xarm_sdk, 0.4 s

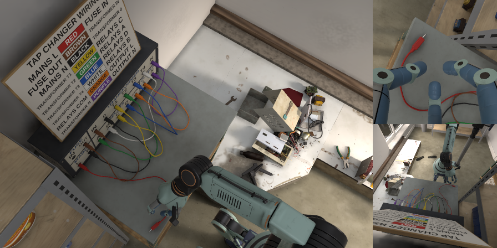R 404 99 112, 20 44 -88, 98 -5 20, 25, tips 0 -21 147, 18 10 147, -18 10 147. Base. Camera 298 244 1246, 16 -36 -92, -84 -54 7
arm.set_servo_cartesian([403.6, 99.2, 112.4, 167.4, -26.2, 92.5])
arm.set_gripper_position(152)
arm.move_thumb(0.0, -20.8, 146.8)
arm.move_index(18.0, 10.3, 146.9)
arm.move_middle(-18.0, 10.2, 147.0)
base.move(0.0, 0.0, 0.0)

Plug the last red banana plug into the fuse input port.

arm.set_servo_cartesian([378.5, 96.2, 84.1, 157.0, -35.2, 109.5])
arm.set_gripper_position(153)
arm.move_thumb(0.0, -20.9, 147.1)
arm.move_index(18.0, 10.4, 146.9)
arm.move_middle(-18.5, 10.5, 147.0)
